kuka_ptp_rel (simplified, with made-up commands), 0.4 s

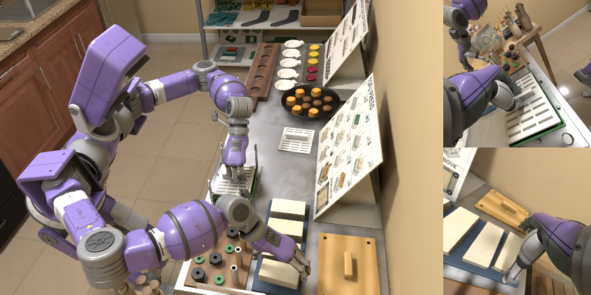R joints 136 46 -106 93 -113 63 -119, 641 -215 67, -1 0 -100, 99 -11 -1, 96, tips 15 -18 120, 21 111 121, 4 112 122, -12 112 119. L joints 116 51 -80 111 107 -64 -31, 461 80 61, 0 0 -100, -5 100 0, 3, tips 15 -37 124, 23 -54 126, 6 -55 125, -10 -43 55. Torso joints 339. Base. Camera 705 -759 936, -24 72 -65, 97 23 -10

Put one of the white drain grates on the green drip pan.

R: PTP_REL {A1 0.02, A2 0.05, A3 0.00, A4 0.06, A5 -0.01, A6 0.01, A7 0.01}
L: PTP_REL {A1 -2.28, A2 -0.06, A3 -0.68, A4 -0.64, A5 -1.12, A6 1.07, A7 -1.24}
L: GRIP(0.0)
